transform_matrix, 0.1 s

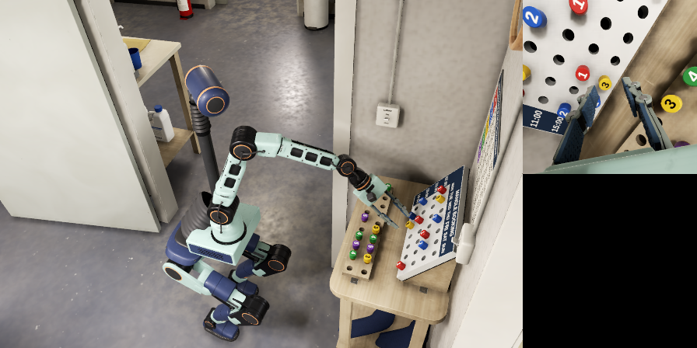R 678 115 866, 71 -1 -71, -51 -70 -50, 45. Base. Camera 748 -1003 2115, -34 65 -68, 92 38 -10
matrix: 0.494 -0.507 0.706 0.678 -0.710 -0.704 -0.009 0.115 0.502 -0.497 -0.708 0.866; gripper: 0.045
base: 0.000 0.000 0.000

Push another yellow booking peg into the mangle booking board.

matrix: 0.574 -0.574 0.584 0.662 -0.705 -0.709 -0.004 0.110 0.417 -0.409 -0.812 0.875
